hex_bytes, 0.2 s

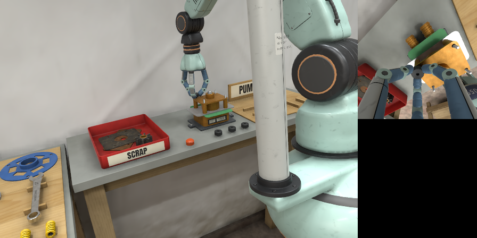R 33 300 964, 0 100 -1, 73 -1 -68, 19, tips 0 -17 146, 16 9 146, -15 9 146. Base. Camera 408, -3 38 92, 100 9 0

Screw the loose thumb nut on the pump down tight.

8077F880B7F57FB64CDB98007718348A785B84E74B86684E800800800
